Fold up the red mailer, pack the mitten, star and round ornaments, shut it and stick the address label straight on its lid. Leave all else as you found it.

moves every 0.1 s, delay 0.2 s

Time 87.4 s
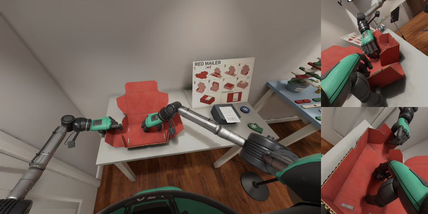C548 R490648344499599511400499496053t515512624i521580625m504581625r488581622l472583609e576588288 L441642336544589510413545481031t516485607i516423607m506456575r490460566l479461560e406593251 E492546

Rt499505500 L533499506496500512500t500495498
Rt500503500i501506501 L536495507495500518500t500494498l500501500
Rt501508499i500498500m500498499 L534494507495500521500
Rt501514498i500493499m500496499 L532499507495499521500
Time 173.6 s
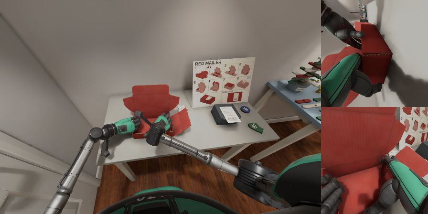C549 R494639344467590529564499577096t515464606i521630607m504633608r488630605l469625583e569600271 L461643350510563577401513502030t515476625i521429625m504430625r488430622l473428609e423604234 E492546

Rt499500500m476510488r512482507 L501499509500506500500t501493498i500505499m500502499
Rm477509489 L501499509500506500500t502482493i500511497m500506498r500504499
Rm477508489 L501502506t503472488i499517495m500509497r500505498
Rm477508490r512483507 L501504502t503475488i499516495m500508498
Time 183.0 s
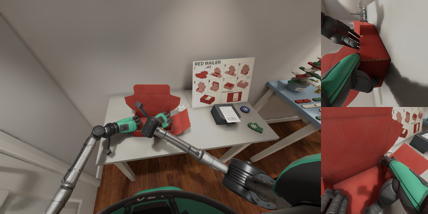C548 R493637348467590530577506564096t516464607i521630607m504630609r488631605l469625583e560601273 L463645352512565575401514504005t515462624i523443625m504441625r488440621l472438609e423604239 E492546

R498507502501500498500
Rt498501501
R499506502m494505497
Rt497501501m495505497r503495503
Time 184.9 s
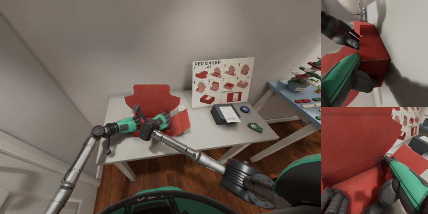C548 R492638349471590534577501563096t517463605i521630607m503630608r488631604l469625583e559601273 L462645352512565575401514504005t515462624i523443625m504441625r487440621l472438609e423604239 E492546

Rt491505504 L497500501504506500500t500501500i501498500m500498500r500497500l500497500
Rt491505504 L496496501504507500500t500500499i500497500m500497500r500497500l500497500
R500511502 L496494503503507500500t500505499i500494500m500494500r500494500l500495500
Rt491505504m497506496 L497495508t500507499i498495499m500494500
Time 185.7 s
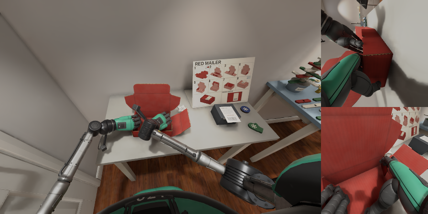C548 R492638348471590534577501563096t515463605i521630607m504630608r488631604l469625583e559601273 L462642354521563575402513516024t515472623i523433625m504433625r487432621l473432609e421602243 E492546

Rt492506504m497506497 L499507505i498503500
L500508502
L500509502i500503500
Rt492506505m497506497
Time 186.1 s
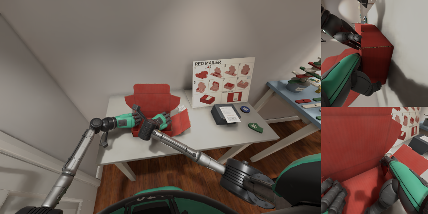C548 R492638348471590534577501563096t515463605i521630607m504630608r488631604l469625583e559601273 L462643357522563575402514517024t515472624i520432625m504434625r487433621l473431609e422602247 E492546

Li500502499
Li500502499
Rr503493505 Li501502499
Lt500497500i501500500m500503500r500502500l500503500
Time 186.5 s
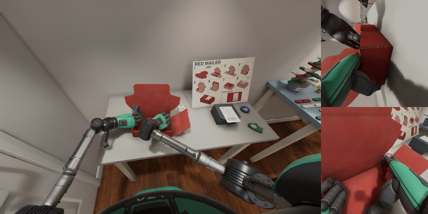C548 R492638349471590534577501563096t515463605i521630607m504631608r488631604l469625583e559601273 L463644358521563574402514516023t515472624i520434625m504434625r487433621l473431609e422602248 E492546

Lt500495500i501499500m500505500r500505500l500505500
Rm497505497 Lt500495500l500505500
R500511502502501496500 Lt500495500i500499500m499500500r500505500l500506500
Rr502493504 Lt500495500r500505500l500506500
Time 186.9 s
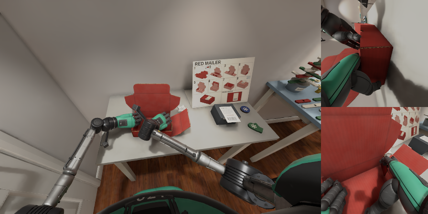C548 R492638349471590534577501563096t515463605i521630607m504631608r488631604l469625583e559601273 L463644358521564574402514516019t515469624i521434625m504436625r487435621l473434609e422602248 E492546

R500511503502502496500 L499506502t500495500i500499501r500505500l500506500
Lt501494498i500502500m501503499r500501500l500498500
Rr502493504 Lt502481493i500509498m501506498r500501499
L500506502t504469485i500516495m501510496
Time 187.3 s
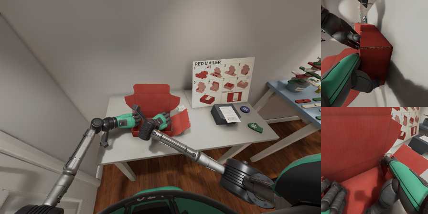C548 R492638349471590534578501563096t514463605i521630607m504630608r488631605l469625583e558601273 L463644358521564574402514516016t515465625i521433625m503436626r487440622l472441610e422602248 E492546

Lt504467482i499515494m500509496r501504498l500499500
Rt494506505 Lt504467483i499513495m500509497r501506498l500503499
Rm497506496
Li500508497
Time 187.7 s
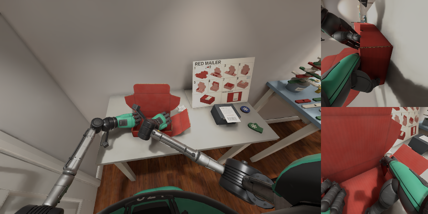C548 R492638349471590534578501562096t514463605i521630607m504630608r488631605l469625583e558601273 L462644358520564574402513515006t515461623i521440624m504440624r487440621l473438609e422602248 E492546

hold
L501507501r500505498
Rt495506505 L502509501
Rr501494503 L502512501
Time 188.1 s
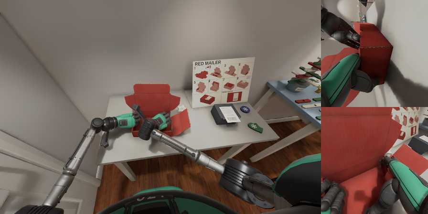C548 R492638349471590534578501563096t514463605i521630607m504630608r488631605l469625583e558601273 L462644358520564574402513515004t515461623i521442623m504442624r488441621l472440609e422602248 E492546

L503515501l501501500
L503516501i500510496m500507497r501504499
L503516501
L504517501l500501500
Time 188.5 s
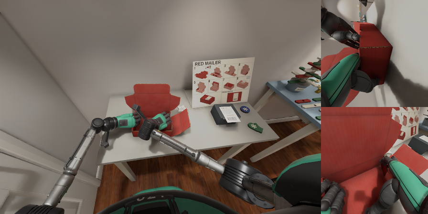C548 R492638349471590534578501563096t514463605i521630607m504631608r487630604l469625583e558601273 L463644358520564574402513515004t514461623i521442623m504442624r487441621l472440609e422602248 E492546

hold
hold
Rt495507506 Ll501502500
L504517501
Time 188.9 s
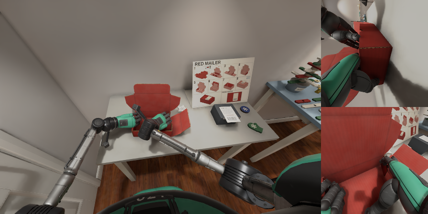C548 R492638349471589534578501562096t515463605i521630607m504631608r487630604l469625583e558601274 L463645359520564574402514514004t514461623i521442623m503442624r488441621l472440609e422602249 E492546

Rm497505497 Ll501501500
Rr502495504
hold
hold
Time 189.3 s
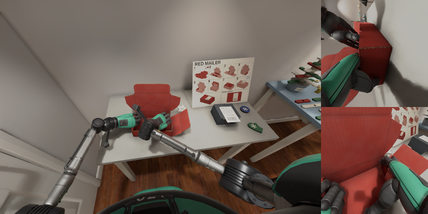C548 R492638349471590534578501562096t515463605i521630607m504631608r487630604l469625583e558601274 L463645359520564574402514514004t513461623i521442623m503442624r488441621l472440609e422602249 E492546

L504517501
R500508503
R501502503m496505498e499498504 L503517501
R502496503
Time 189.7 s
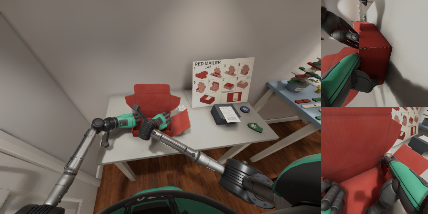C548 R492638349471590534578501562096t515463605i521630607m504631608r487631605l469625583e559601274 L463645359520564574402514514004t513461623i521442623m503442624r488441622l472440609e422602249 E492546

R502489503r503496502 L502516500
R502481501m498502499
R502470499t500501501m502497501r500502498
R502472499500500499500t504496497m503496502r498504497
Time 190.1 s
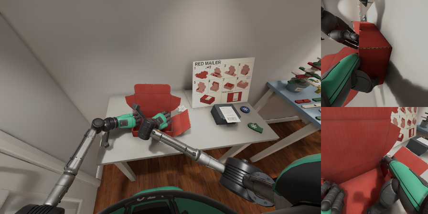C548 R493636348474590535579499562096t511467609i521630607m501635606r489626608l469625583e559601274 L463645358520564574402514515004t513461623i521442623m503442624r488441622l472440609e422602248 E492546

R501486500t505495496m503496502r498504497
R500498502 L502516500
Rt502498498
Rr500501500
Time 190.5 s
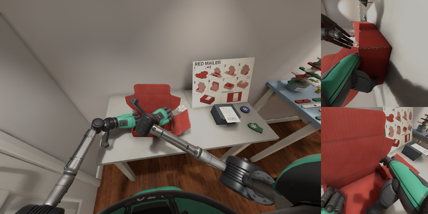C548 R494626347475590536579498562096t513466608i521630607m503632608r488629605l469625583e559600275 L463645358520564574402514515004t513461623i521442623m503442624r488441622l472440609e422602248 E492546

hold
hold
R500502503
R500502504
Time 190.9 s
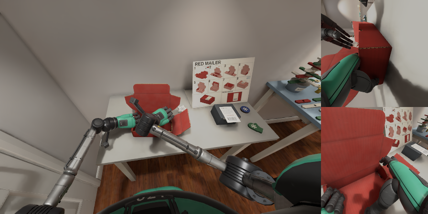C548 R494626347475590536579497562096t515464606i521630607m504631608r488631604l469625583e559600275 L463645358520564574402514515004t513460623i521442623m503442624r488441622l472440609e422602248 E492546

hold
hold
R499501502
R501500502t500502503i500497503m500497503r500497503l501498503 L502515500t505476489i499508498m501506498r500504499
R509493499t500508507i500492507m500491507r500491507l502493508 L501513500t501491497i500503499m500502499r500501500l500501500
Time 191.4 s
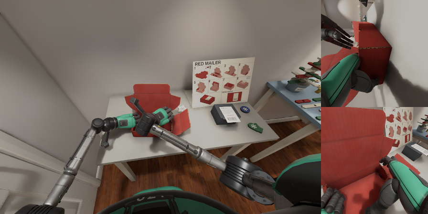C548 R494626348475590536579497562096t515464606i521630607m504631608r488631604l469625583e559600275 L463645358521564574402514515004t513460623i521442623m503442624r488441622l472440609e422602248 E492546

R518486495t500511509i500488510m500487510r500487510l502491510e518499499 L500510500t500501500i500499500m500499500r500499500l500499500
R523482494t500510507i500487509m500487509r500488509l502490510e523498499 L500507500t500501500r500499500l500498500
R524482494500498499500t500507505i500487509m500488508r500488508l501489509 L499503500t500501500i500498500m500498500r500498500l500497500
R525484494499492498500t500505503i500488507m500488507r500488507l500489509 L498499500t501502500i500498500m500498500r500497500l500497500
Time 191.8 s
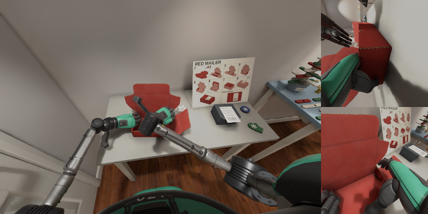C548 R499621345475590536578497562096t515473614i521620615m504620617r488621613l471618592e562600274 L463645357521565573402514516007t512462623i521440623m503440625r487440622l472439610e422602247 E492546

R525487495500487496500t500504502i500488506m500488505r500488505l500490507 L499493500t501507500i500494501m500494500r500493500l500493500
R524490497500483495500t500504502i500486503m500488502r500489503l500491506 L500482500t501515500i500486501m500489500r500491500l500490500
R521493497500481495500t500506504i500489502m500489501r500490501l501491505 L501471499t501519501i500481502m500485501r500487500l501487500
R519496498500480495500t500508504i500490500m500488500r500488500l500493504 L501466498t501514501i500486501r500489500l501488500
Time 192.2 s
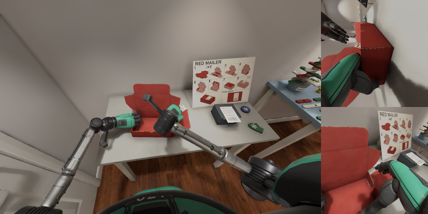C549 R509615342474591532570495571096t515480619i521605624m504605625r488605621l472604602e575598272 L463643357521564574402514516016t513467624i521436624m503436625r487435622l472433610e422602246 E492546

R518497499501480495500t500508504i500490500m500488500r500489500l500491504e539478496 L501466498i500494500
R517498500500480495500t500511503i500489500m500488500r500488500l500491503e538475497 L500467499i500501500
R517498500500481495500t500511502i500488500m500488500r500488500l501490502e536473496 L502468498497500500500t501501500i500503500m501499500
R517498500500481495500t500511501i500490500m500494500r500489500 L515477494484497503500
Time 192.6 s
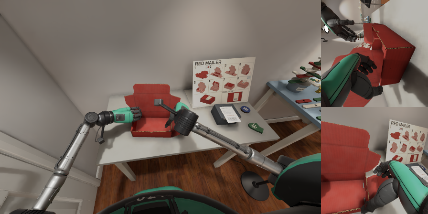C549 R516613341473593525546490588086t515489623i521589625m504589625r488591622l472593608e591591270 L462629356521563575402513516047t514484625i521420625m503423626r487422622l473420610e418601245 E492546

R517497500501480495500t500509500i500496500m500495500r500495500l500495500 L527487490469494506500
R517497501501480495500t500507499i500498500m500497500r500497500l500495500 L534493488461491508500e512491542
R517498500500480496500t500509499 L533496489459490508500
R517498500500481496500t500509500l500498500 L529509490464491508500
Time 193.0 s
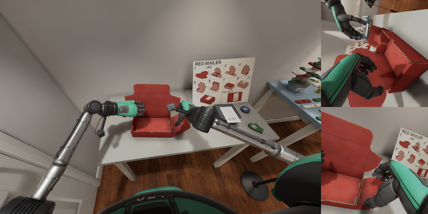C549 R523612341474595518519487597062t515502625i521579626m504580625r488580622l473583609e605579268 L469622353513582555401511508047t515484625i521422625m504422626r487422622l473419610e416599251 E492546

R517497500500481495500t500501500i500499500m500499500 L523522492471493506500
R516497500500480495500t500508499i500494499m500497499 L513535494483496503500
R516497500500480495500t500502500i501499500m500499500 L505542498e505501501
R516498499500480495500t500505500m500501500 L500545499e497501497
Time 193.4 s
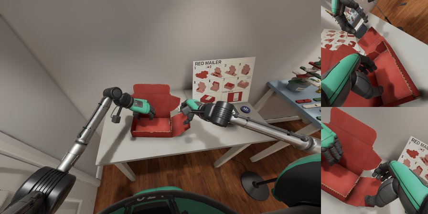C549 R530611340477597511491487599053t515510625i520578626m504578625r488578622l473580609e615565265 L480628347499599512400500493047t515484625i521422625m504422626r487422622l473419610e425595266 E492546

R516498499500480495500 L498543500
R516498500500480495500m500501500 L499532500
R516497500501480495500 L500521499
R517497499501481495500 L500514500
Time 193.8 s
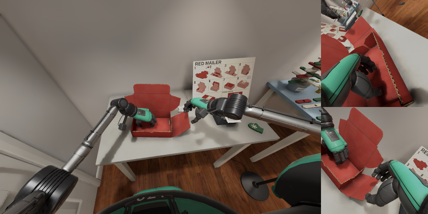C549 R537610340482598505462488592047t515515625i521577626m504578625r488578622l473580609e621552264 L480645347499600510400500493047t515484625i521422625m504422626r487422622l473419610e426595267 E492546

R515497499500482496500 L499516499
R509499501500488498500 L498517499i500498501
Lt500498500i500497501
Li500496501
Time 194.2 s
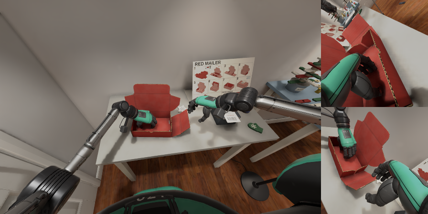C548 R543608340487599502439490579047t515515625i521577626m504578625r488578622l473580609e623545264 L481647348500599512400501493047t515486624i521425625m504422626r487422622l473419610e427595268 E492546

Lt500497500i500495501
R500501502500499500500
R504506502504496501500 Lt500496500i500494501
R509512502508493502500
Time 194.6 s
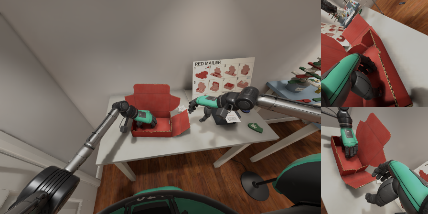C548 R543609340487599502438490578047t515515625i521577626m504578625r488578622l473580609e623544264 L481647348500599511400501493047t515486624i521425625m504422626r487422622l473419610e427595267 E492546

R512515502510491503500
R512514502510491503500 Li500494502
R512514502510491503500 Lt500496501i500493502
R510514502509491503500
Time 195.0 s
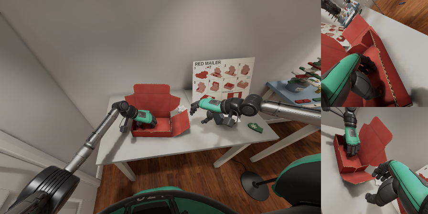C548 R547613340484598512430480569047t515515625i521577626m504578625r488578622l473580609e624540262 L481647348500599511400501493047t515485624i521424625m504422626r487422622l473419610e427595267 E492546

R508514504508493503500 Li500492501
R506514504507494503500 Lt500496500
R505513504506495503500 Li500492501
R502512504506495503500
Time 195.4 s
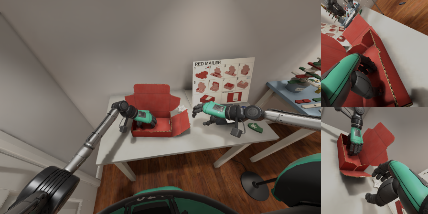C548 R550618341478595522425469558047t515515625i521577626m504578625r488578622l473580609e624539261 L481647348501599511400501493046t515484625i521424626m504422626r487422622l473419610e427595268 E492546

R501512504506494503500e499516496 Li500491501
R504513504506495503500e499521492
R507513503506495503500e498523490
R505517505507494504500e495533488
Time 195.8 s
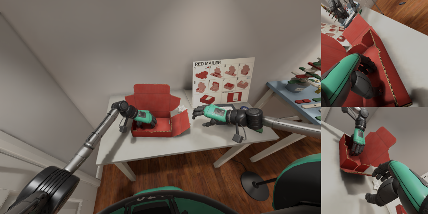C548 R551622341472592528422462549047t515515625i521577626m504578625r488578622l473580609e624543260 L481647348501599511400501493046t515484625i521423626m504422626r487422622l473419610e427595268 E492546

R501527507509491507500e486555484
R490533508509488509500e475570487 Li501490501
R472519511508486509500e469563498 Li501490500
R460501513508484509500e470546510
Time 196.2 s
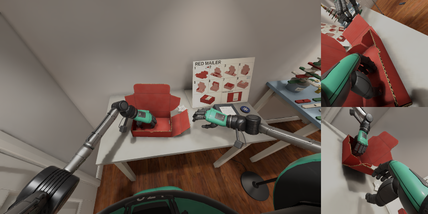C548 R552630343462586535421451536047t515515625i521577626m504578625r488578622l473580609e622558255 L481647348501599511400501493046t515484625i521423626m504422626r487422622l473419610e427595267 E492546

R462489512511483509500 Lt500497499
R467487509514482509500
R467488508514482508500
R464491510514483506500 Li500491501
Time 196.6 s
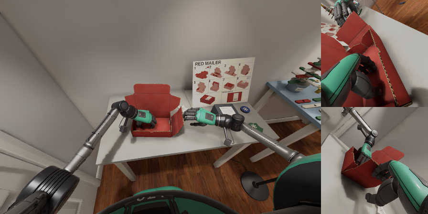C548 R538630347444574536423437509047t515515625i521577626m504578625r488578622l473580609e610579257 L480647348500599511400501493046t515483624i521422625m504422626r487422622l473419610e427595267 E492546

R461495513516484502500
R462502513518486499500e473512526 Lt500498501
R467509511518490499500i499501500e475510520
R476516508516496498500e481509510
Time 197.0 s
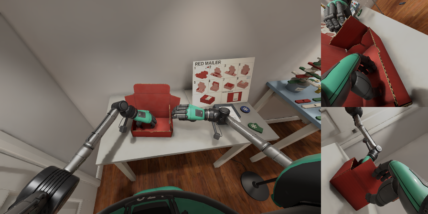C548 R522626350431563536428435476047t515515625i521577625m504578625r488578622l473580609e598587266 L480647348501599511400501493046t515484624i521423625m504422626r487422622l473419610e427595267 E492546

R488521504512502494500i499502500 Li500490502
R496524502509508489500
R497524500510511486500
R495521503513513486500i501500500 Li500489501
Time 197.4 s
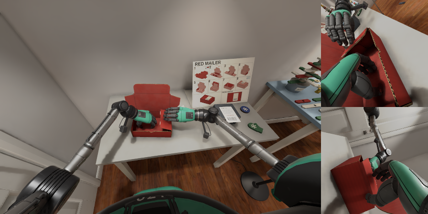C548 R514632353433558546425446461049t515515624i520580626m504578625r488578622l473580609e591591271 L480647348500599511400501493046t515484625i521423625m504422626r487422622l473419610e427595268 E492546

R496518509514513487500t500505500i501498500m500499500r500495500l500496500
R498514512512511489500t501508499i501496500m500498500 Li500489500
R500508509507507494500 Li500488500
Rt500506499i500494500m500497500r500498500l500497500
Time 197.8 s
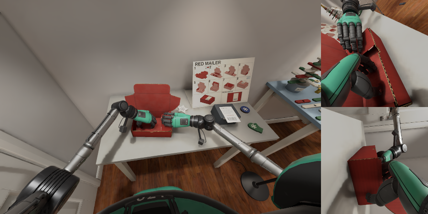C548 R514640355455559567411468468047t515517625i521581625m504577625r488576622l473578609e593592264 L481647348501599511400502493046t515484625i521423626m504422626r487422622l473419610e427595268 E492546

Rt500502500i500496500m500498500r500498500 Lt500499500
Rt500501500l500498500
Ri500498499
R500502504500500499500t500506499i500494499m500499499l500499500
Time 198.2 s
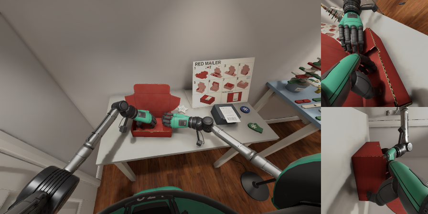C548 R514641356460558571409473470041t515520624i521578626m504575625r488572622l473575609e593592263 L480647348501599511400501493046t515483624i521423625m504422626r487422622l473419610e427595268 E492546

R501505505500502498500t501512498i500491499m500497499
R501507506500503497500t501514498i500490499m500496500r500499500l500499500
R501508505499503497500t501514498i500491499m500496500r500498500l500498500 Lt500499500
R501509504499504497500t502514497i500492498m500496499r500496500l500497500 Lt500499500
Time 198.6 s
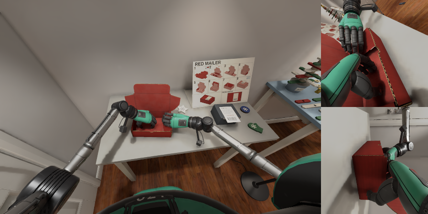C548 R515642356462558572407475472034t515524623i521574625m504573624r488572622l473574609e593592263 L480647348501599511400501493046t515484624i521423625m504422626r487422622l473419610e427595268 E492546

R500509503499504496500t503513497i500491498m500496499r500496500l500496500 Lt500500501i500488501
R500508502499505496500t504513497i499491498m500496499r500496500l500496500e507494504 Li500487501
R500508502499505495500t505513497m500496500e508492506
R501508502499505495500t505514496i499490498m500497500l500498500e509491506 Lt501500500
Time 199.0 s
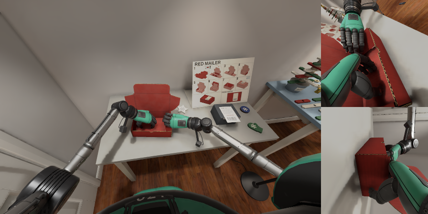C548 R516643357469561573405479477022t513531622i521568624m504567624r488568622l473570609e595591263 L480647348501599511400501493046t515484624i521423625m504422626r487422622l473419610e427595268 E492546

R502507502500505495500t505514496i500488498m500497500r499498500l500498500
R502506502501505496500t505515495i500487497m500496499l500498500 Li501487501
Rt505515495i500486496m500494498r500497500l500497500 Li501487500
R501506502t505516495i500485496m500494498r500497500 Lt501501500i501487500
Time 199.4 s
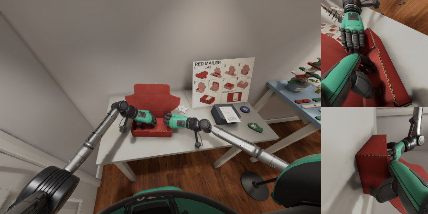C548 R517643357478563575402485484015t514535622i521567624m504564624r487565622l472567609e599586267 L481647348501599511400502493046t515483624i521423626m504422626r487422622l473419610e427595268 E492546

R501506502501501499500t505516494m500493498l500498500
Rt505518493i499484495m500493498r500498500l500498500
Rt505519493i499483495m500492498l500498500
Rt506520492m500492497r500499500
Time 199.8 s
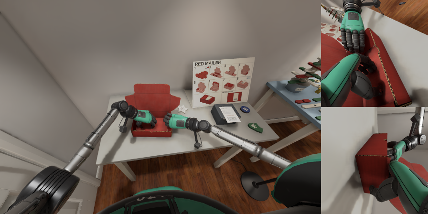C548 R517643357480563575402486486012t514537622i521565624m504563624r487562622l472564609e600585268 L480647348501599511400501493046t515483624i521422625m504422626r487422622l473419610e427595268 E492546

Rt506522491i499483494m500491497r500498500l500498500 Lt500502501
Rt507523490i499482493m501491496l500498500
Rt507524489i499481493m501490496r500498500
R500508502t507526489m501489496r501495498
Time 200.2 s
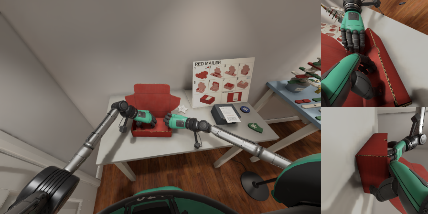C548 R517643357481563575402486487010t514537622i521564625m504561624r487560622l472562609e601585268 L480647348501599511400501493046t515483624i521422625m504422626r487422622l473419610e427595268 E492546

R499510502t507526488i498480493r501494498
R498513502 Lt500503501
R498514502t505529486i499485494m500493497l500499500
R498515502
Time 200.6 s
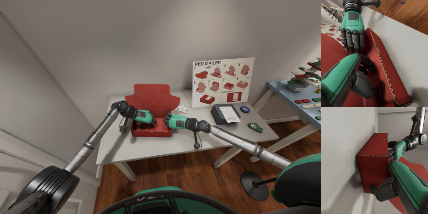C548 R517644357481563575402486487007t513538622i521560624m505560624r488559621l472561609e600585268 L480647349500599512400501493046t515483624i521422625m504422626r487422622l473419610e427595268 E492546

Lt501503500
R497515502l501498500 Li501488501
Rt507527487i499489496
R497515501
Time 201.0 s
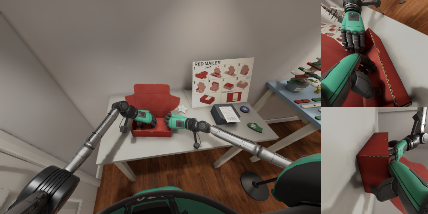C548 R517644358482563576402487487004t513539622i522557623m505558623r488558621l472560609e600584270 L481647349500599512400501493047t514484625i521422625m504422626r487422622l473419610e427595269 E492546

Rl500501500 Lt502504500
R502504505499500500500r500497499 L501503505499500500500i502490500
R501504504 Li502491500
Rt501526487l500499500 Lt501506501i501495500
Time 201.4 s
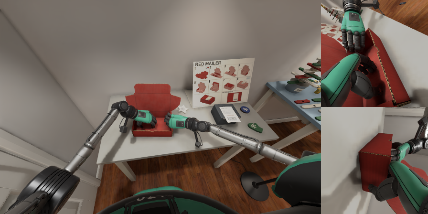C548 R519643359484558580402496483004t518539622i522558624m505558623r488557621l473559609e603582272 L481647349501599512400502493046t515482624i520419626m504422626r487422622l473419610e428595269 E492546

Rt502527486i498484493m500492497 Li499508500
Ri499484494l500498499 Lt499501501i499510500
Re499500500 Lt498502500i499505500l500499500
Re498503498 L499500501t499484498m500504499l500500499
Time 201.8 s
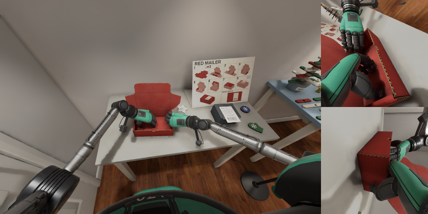C549 R519643359485561578401495485004t516540622i520559624m504559624r487558622l473559609e601582270 L480647348501599511400501493055t517489625i521415626m504422626r487422622l473419610e426595267 E492546

Lt500469494i499508499m500508498
Lt502460488i499515497m500510497l500501500
Lt502472490i500518497
Lt501488495i500514497m500503499
